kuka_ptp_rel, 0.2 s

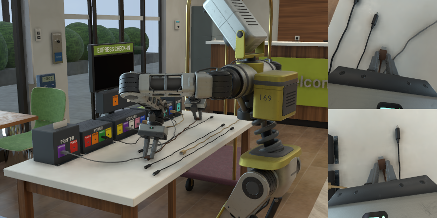R joints 89 44 -117 61 71 -68 100, 566 -473 16, 14 -48 -87, -96 -28 0, 20. L joints 91 36 -116 111 -98 96 2, 352 232 16, -13 48 -87, 97 26 0, 20. Torso joints 389. Base. Camera -656 1470 523, 59 -78 -20, -80 -60 0

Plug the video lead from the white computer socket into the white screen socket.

R: PTP_REL {A1 2.17, A2 1.47, A3 0.49, A4 2.75, A5 -0.45, A6 -1.73, A7 -0.83}
R: GRIP(0.0)
L: PTP_REL {A1 1.83, A2 0.26, A3 1.12, A4 1.21, A5 1.61, A6 1.66, A7 -0.55}
L: GRIP(0.0)
